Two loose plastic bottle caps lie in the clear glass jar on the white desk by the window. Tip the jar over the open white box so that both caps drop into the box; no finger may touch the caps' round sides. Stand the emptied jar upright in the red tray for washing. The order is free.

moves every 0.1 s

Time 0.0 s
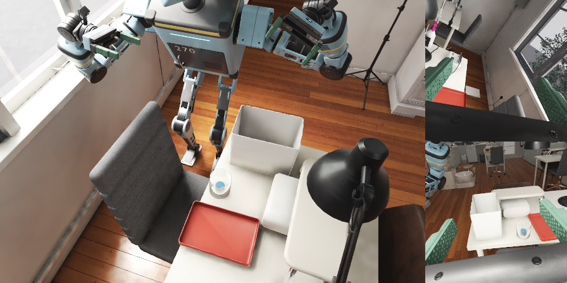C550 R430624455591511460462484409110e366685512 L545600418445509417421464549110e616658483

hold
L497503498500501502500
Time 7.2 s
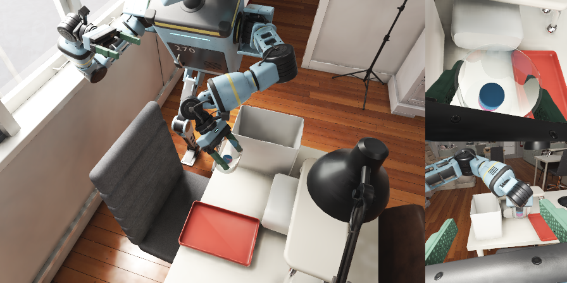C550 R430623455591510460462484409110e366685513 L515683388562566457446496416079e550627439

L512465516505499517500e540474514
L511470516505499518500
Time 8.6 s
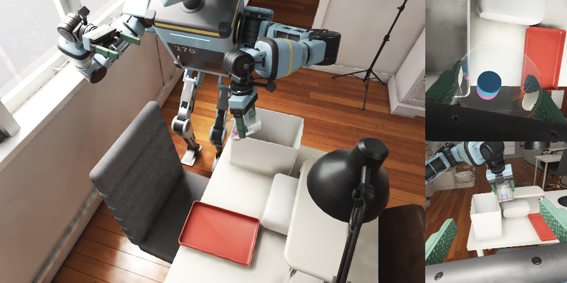C550 R430624455591511460462484409110e366685512 L526664405516594470454480413079e585621452

L514497521504498516500e535510522
L514499523505498517500e536512525
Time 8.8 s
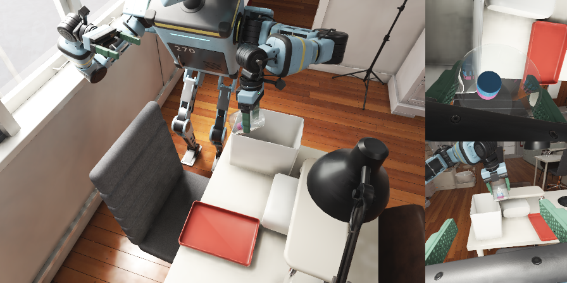C550 R430624455591511460462484409110e366685512 L528663408508596472457478413079e593623457

L515501524505497518500e536516528
L514504524504497519500
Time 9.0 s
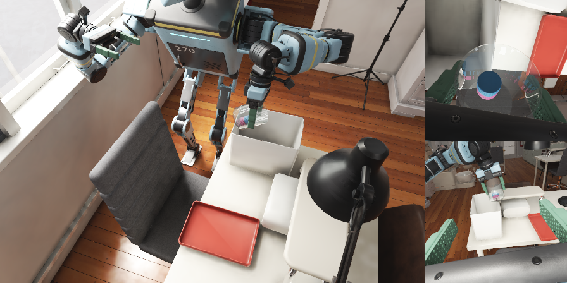C550 R430624455591511460462484409110e366685513 L532664413495597476462476411079e600627463

L513505523504498519500
L512506522504498518500
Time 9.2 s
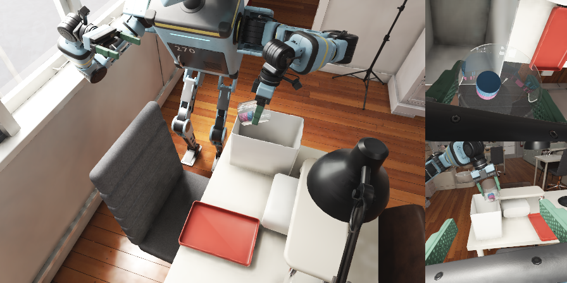C550 R430624455591511460462484409110e366685512 L535665419479595479468473409079e608632470

L511506520504498519500
L509507518504498519500
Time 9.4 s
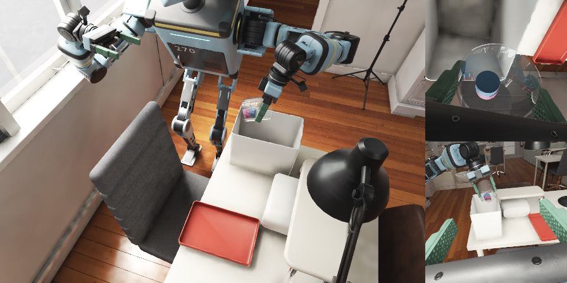C550 R430624455591511460462484409110e366685512 L537667424466592481473471408079e614637477

L508507515504498519500
L506505512503499519500
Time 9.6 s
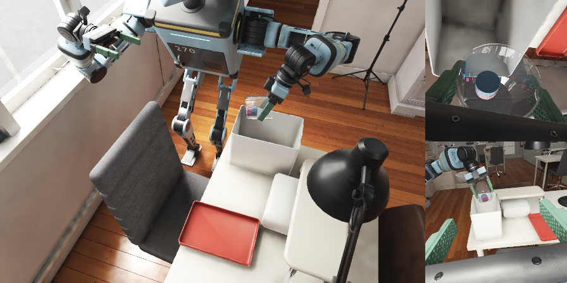C550 R430624455591511460462484409110e366685512 L539668427453587483479471407079e618641484

L505503509503500519500
L504500506503500519500
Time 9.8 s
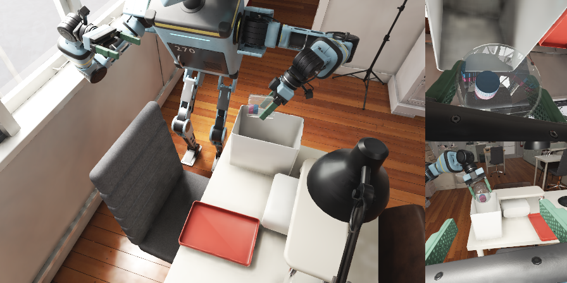C550 R430624455591511460462484409110e366685512 L540669429441580485483470406079e621645491

L504498503503500519500
L505495501503500519500
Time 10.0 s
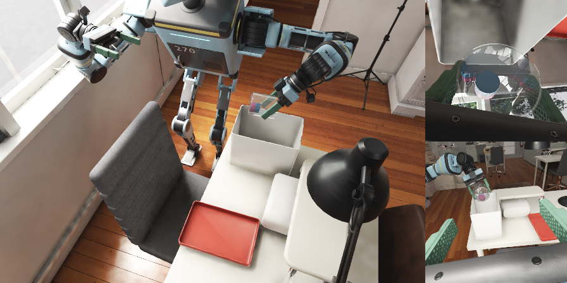C550 R430624455591511460462484409110e366685512 L541668429431571487487470406079e623647496

L505494499504500519500
L505494499504500518500e502510512
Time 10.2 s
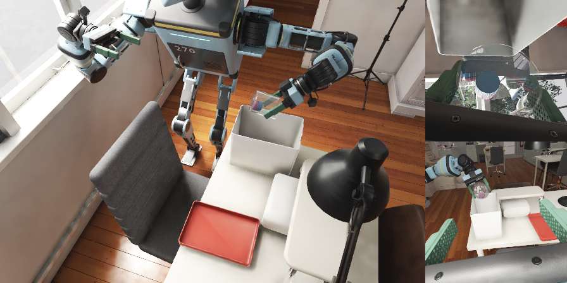C550 R430624455591511460462484409110e366685512 L542666429421561489491472405079e623648499

L505495499503500517500
L504495499502499515500
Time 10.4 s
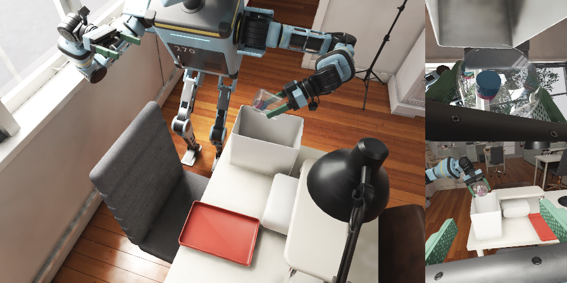C550 R430624455591511460462484409110e366685512 L543665428414551490495473404079e624651501

L504496499502499513500
L503497500502500511500
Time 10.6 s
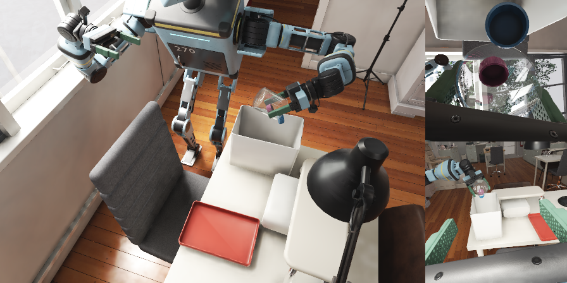C550 R430624455591511460462484409110e366685512 L544665428411545490497474404079e624652503

L503498500501500508500
L502499500501500505500
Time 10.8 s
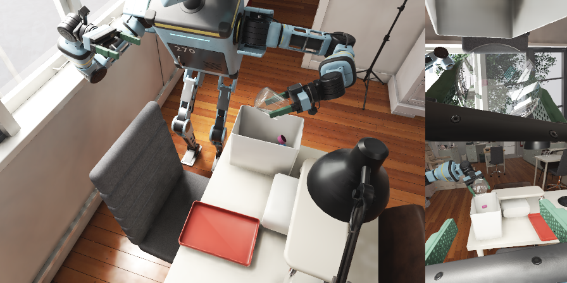C550 R430624455591511460462484409110e366685512 L544664428408539491499474403079e624652504

hold
hold
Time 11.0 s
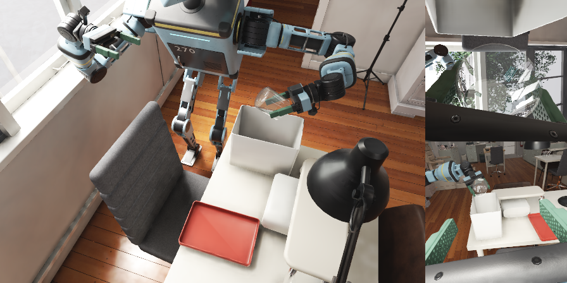C550 R430624455591511460462484409110e366685512 L544664428408537491499475403079e624653504

hold
hold
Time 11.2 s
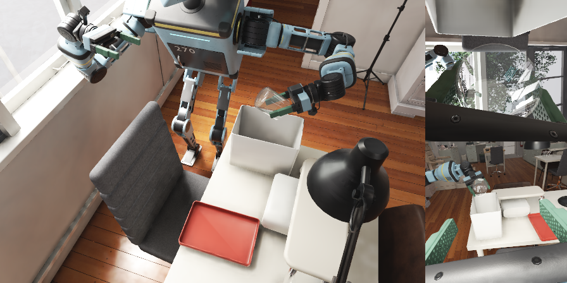C550 R430624455591511460462484409110e366685512 L544664428408537491499475403079e624653504

hold
hold
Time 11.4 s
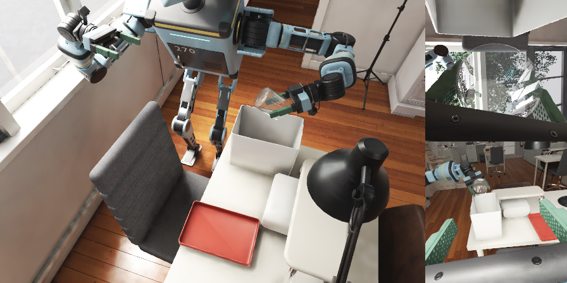C550 R430624455591511460462484409110e366685512 L544664428408537491499475403079e624652504

hold
hold
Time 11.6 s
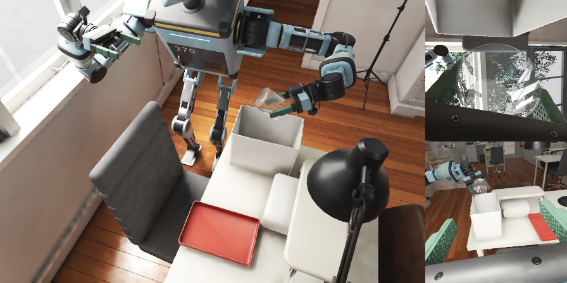C550 R430624455591511460462484409110e366685512 L544664428408537491499475403079e624652504

hold
L498500498499500495500
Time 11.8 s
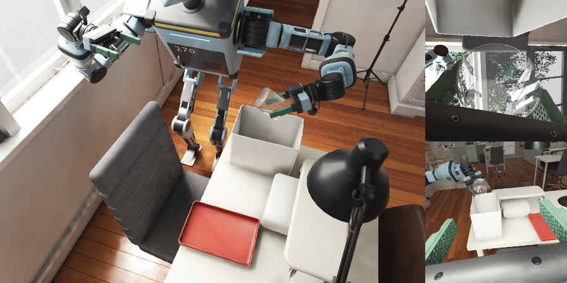C550 R430624455591511460462484409110e366685512 L544664428408538491499475403079e624652504

L497501496498500490500
L497501492497500486500
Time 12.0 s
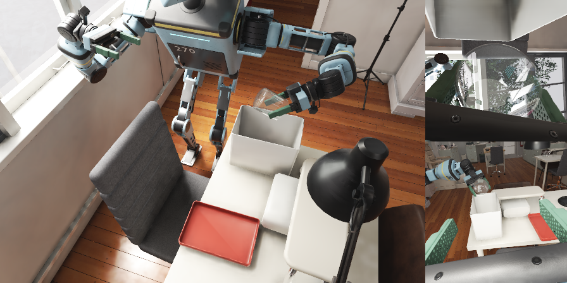C550 R430624455591511460462484409110e366685512 L544665427412546491496473404079e624651502

L497501488497500484500
L497502483497500482500
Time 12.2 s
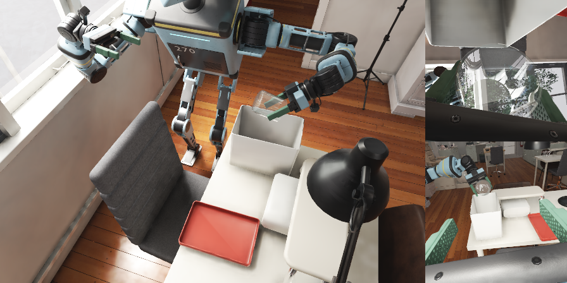C550 R430624455591511460462484409110e366685512 L543665424418557489493471404079e623649499

L497502479497500482500
L496501475497501481500
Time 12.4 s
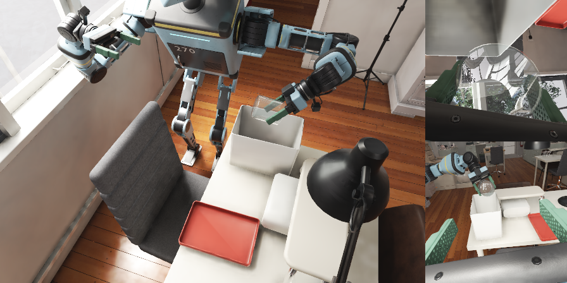C550 R430624455591511460462484409110e366685512 L542665419427567488489471405079e622646493

L496501471497501481500
L495502469497502481500
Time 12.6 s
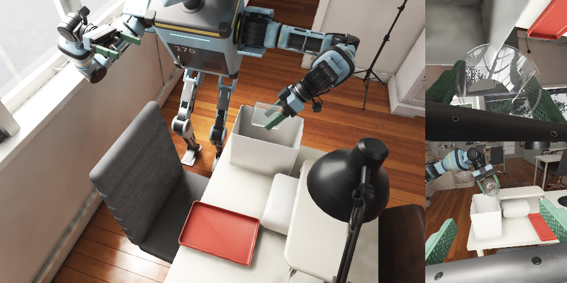C550 R430624455591511460462484409110e366685512 L541666413437577487483470406079e618643485

L494503468496503482500e479479465
L492504467496504482500
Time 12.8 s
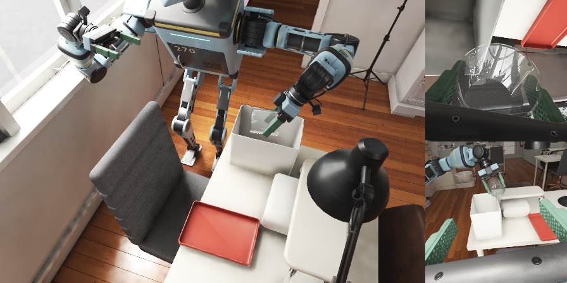C550 R430624455591511460462484409110e366685512 L540666406447584486477470407079e614638477

L491505466495505482500
L489508465495506482500
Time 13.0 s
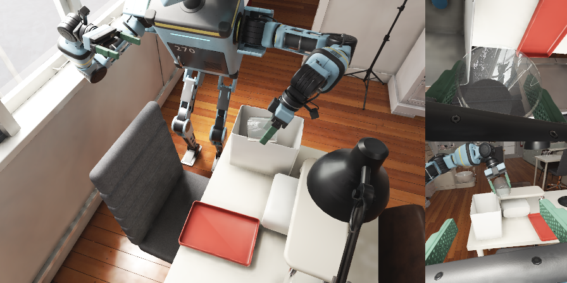C550 R430624455591511460462484409110e366685512 L537668398459590485469471410079e608634469

L488509465495506483500
L486510465495506483500e463483468
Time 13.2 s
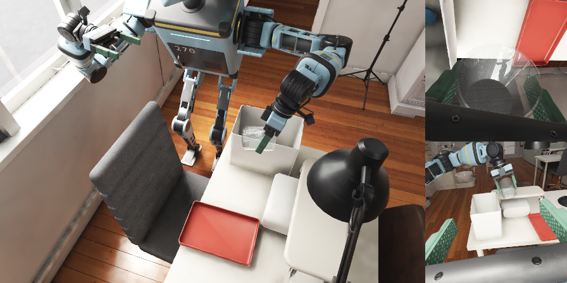C550 R430624455591511460462484409110e366685512 L535670391470594484461472412079e600631461

L484512465494506483500
L482512465493507483500
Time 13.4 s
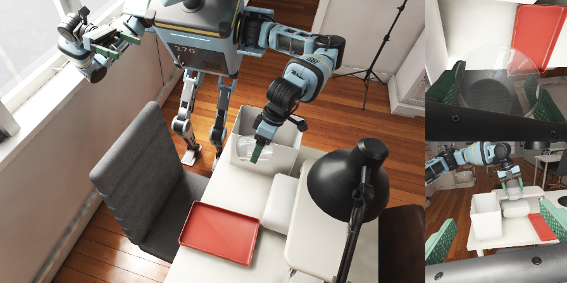C550 R430624455591511460462484409110e366685512 L531672383481596481454474415079e592627455

L481515466493507483500
L479517466493506483500
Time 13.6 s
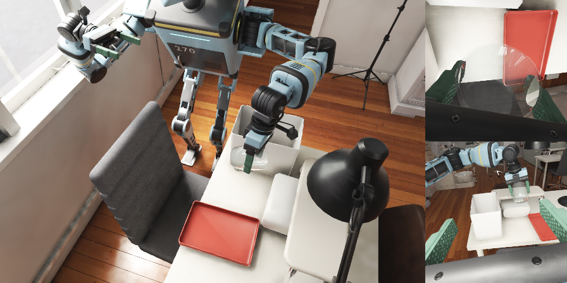C550 R430624455591511460462484409110e366685512 L526675376492597476446476419079e582626449

L478517467493506483500
L478518469492507484500e454499482
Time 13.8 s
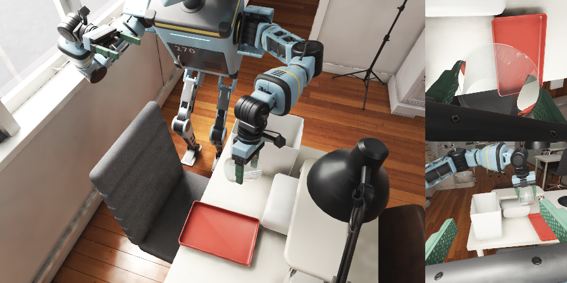C550 R430624455591511460462484409110e366685512 L523678370501596473442478422079e572626444

L478520471491507484500
L478520472491507484500
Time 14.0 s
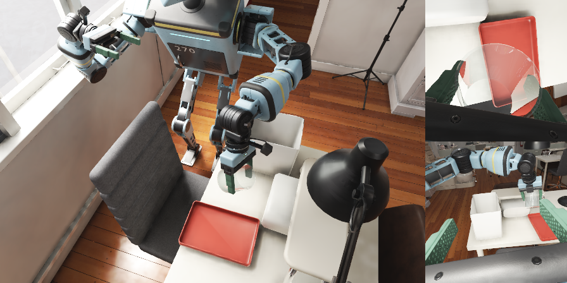C550 R430624455591511460462484409110e366685512 L517683363513593465434482427079e562627441

L478521474491507484500
L480520476490507485500
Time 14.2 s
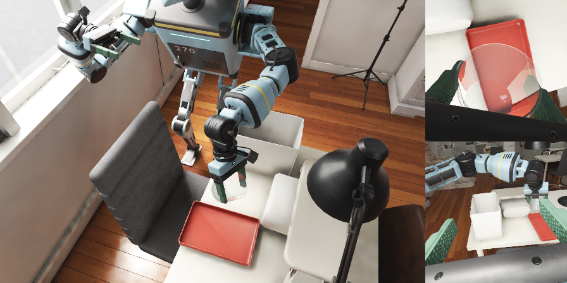C550 R430624455591511460462485409110e366685512 L512687357522588458428485432079e552629439

L481520478490507485500
L483520480490507485500
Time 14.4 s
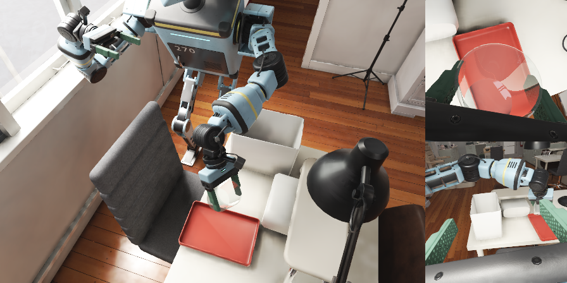C550 R430624455591511460462484409110e366685512 L508692353529582451424489436079e543633438

R500500500 L485520482490507485500
L489519484490506486500
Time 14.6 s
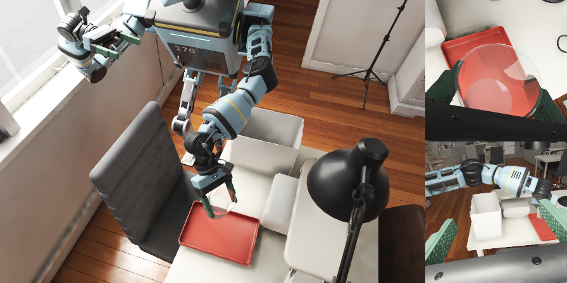C550 R430624455591511460462484409110e366685512 L505695350534576445421492440079e536637437

L491517487490506487500
L493515490490505489500
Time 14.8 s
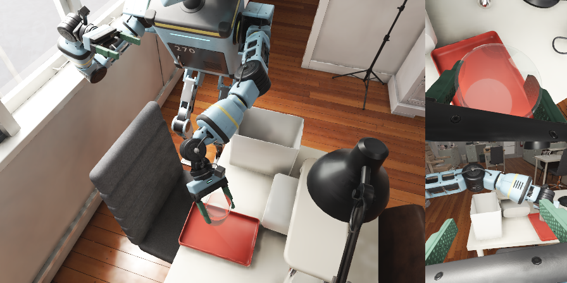C550 R430624455591511460462485409110e366685512 L503698347538568438417495444079e530641438

L494513492491504490500
L496513494494503492500e489520502
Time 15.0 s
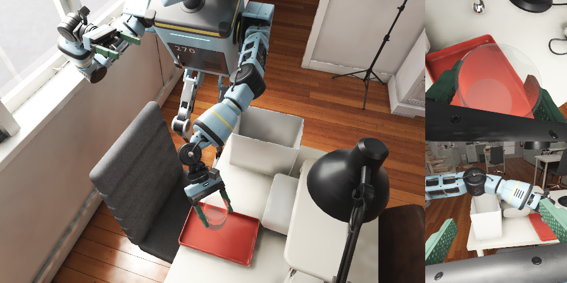C550 R430624455591511460462484409110e366685512 L501702344542559431415498447079e526644438

L497512495496503494500e493521501
L499509497497501497500
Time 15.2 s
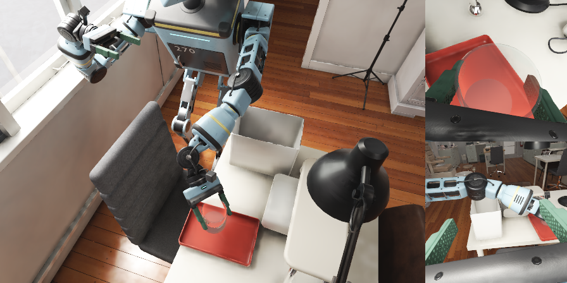C550 R430624455591511460462485409110e366685512 L501704343543556429414500448079e525649439

L500502499
L500500501500500500500
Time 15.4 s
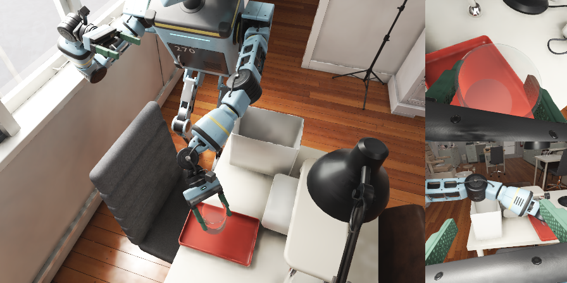C550 R430624455591511460462484409110e366685512 L501705343543555429414500448079e524650439

hold
L501501500
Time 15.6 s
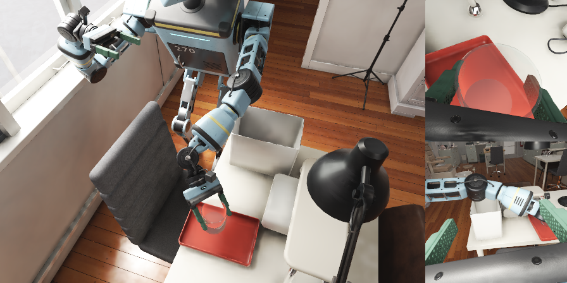C550 R430624455591511460462484409110e366685512 L501705344543556429414500448079e524650439

L501507500
L500513500
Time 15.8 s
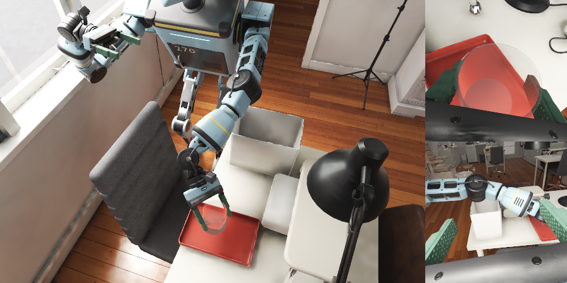C550 R430624455591511460462484409110e366685512 L501707344543556429414500448079e524651439

L499517500
L499517500
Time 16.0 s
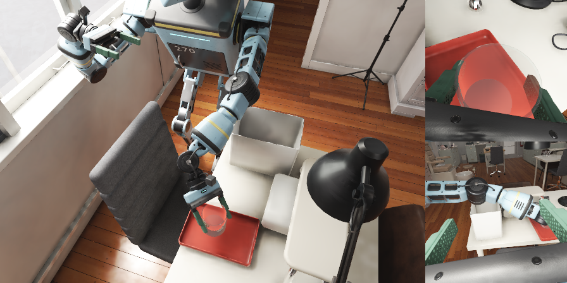C550 R430624455591511460462485409110e366685512 L501710343543556429414500448079e523654439

L500516501
L501512500
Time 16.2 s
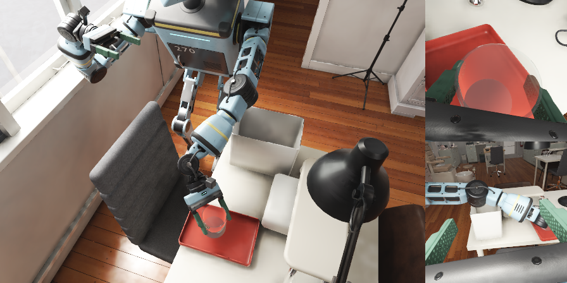C550 R430624455591511460462485409110e366685512 L501714344543556429414500448079e522656440

L500510500
L499508500
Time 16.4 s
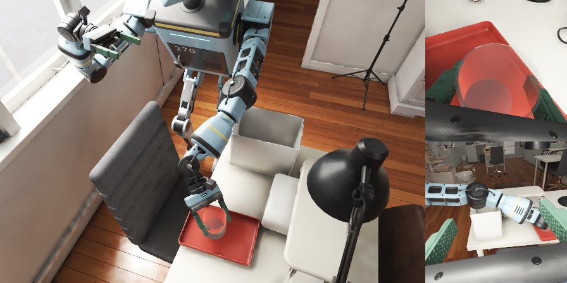C550 R430624455591511460462484409110e366685512 L501715343543556429414500448079e521658441

hold
L500502500
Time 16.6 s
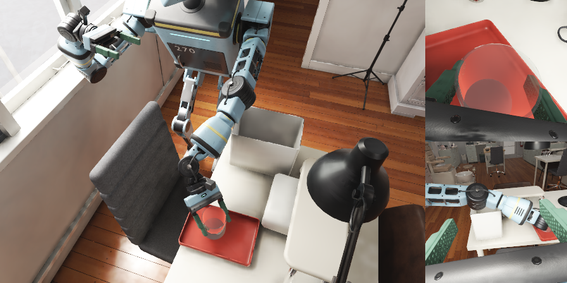C550 R430624455591511460462484409110e366685512 L501716343543556429414500448079e520659441

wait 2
L500502500500500500531
hold
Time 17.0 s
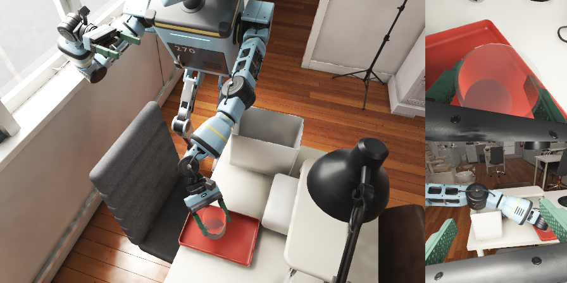C550 R430624455591511460462484409110e366685512 L501716343543556429414500448079e520659441

L501502500
hold
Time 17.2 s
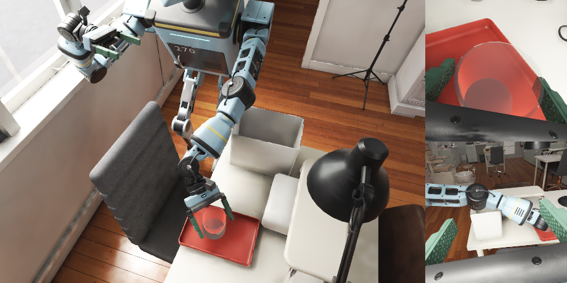C550 R430624455591511460462485409110e366685512 L501717343543556429414500448105e520659441

hold
hold
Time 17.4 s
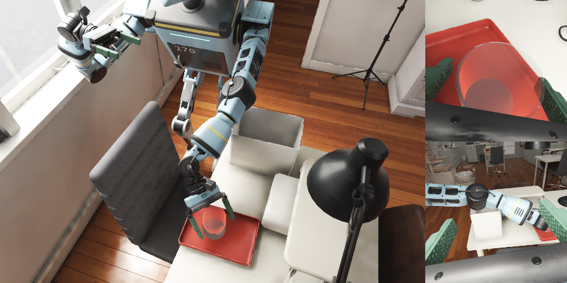C550 R430624455591511460462484409110e366685512 L501717344543556429414500448110e520659441

L498496502
L496489506
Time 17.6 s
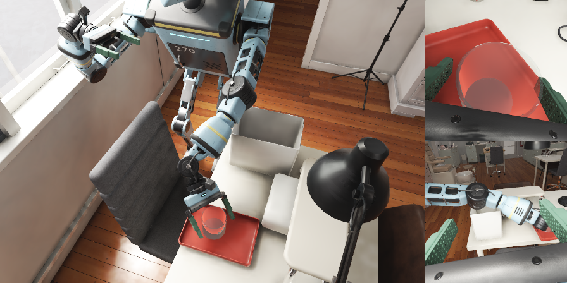C550 R430624455591511460462485409110e366685512 L501715344543556429414500448110e521659441

L494481510
L491474515
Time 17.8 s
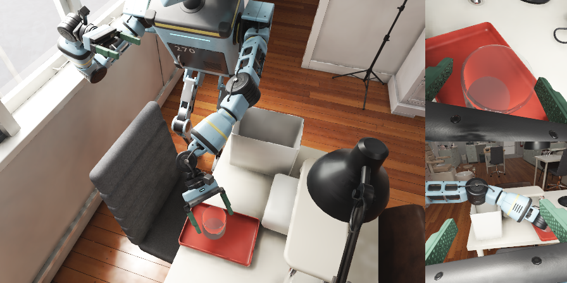C550 R430624455591511460462484409110e366685512 L499711347543555429414500448110e524654439

L489468518
L488466519e510468498
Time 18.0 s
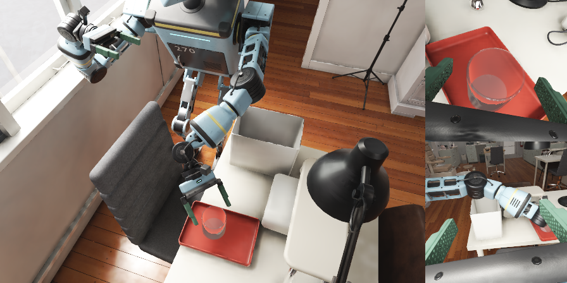C550 R430624455591511460462484409110e366685512 L497703351543555428414500449110e527648438

L489468517
L490472515
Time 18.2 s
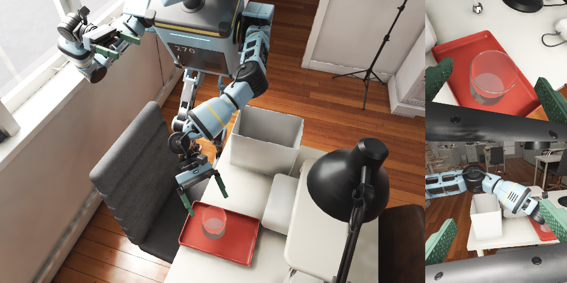C550 R430624455591511460462484409110e366685512 L494697355543555428414500449110e528642438

L492477513
L493480511
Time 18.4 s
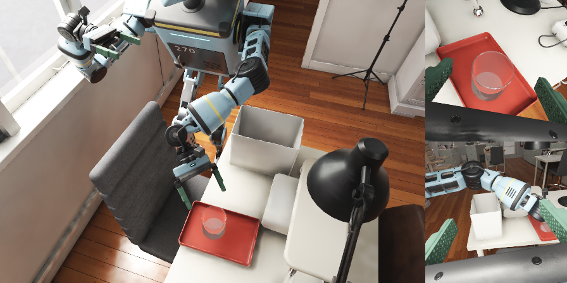C550 R430624455591511460462484409110e366685512 L493692357543555429414500449110e529638438

L495487508
hold
